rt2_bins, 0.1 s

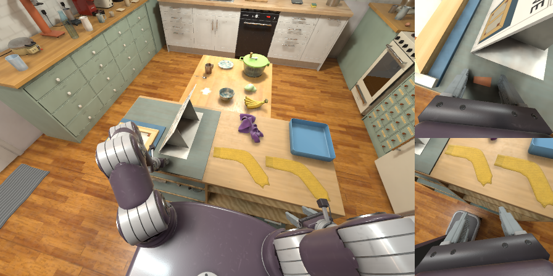R 237 -302 215, 50 27 -82, 49 -87 1, 66. L 422 404 27, 57 11 -82, 18 -98 0, 68. Base. Camera 13 17 931, 57 14 -81, 23 -97 0

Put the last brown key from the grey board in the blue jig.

0 128 128 128 128 128 128 76 128 128 128 128 128 128 180 128 128 128
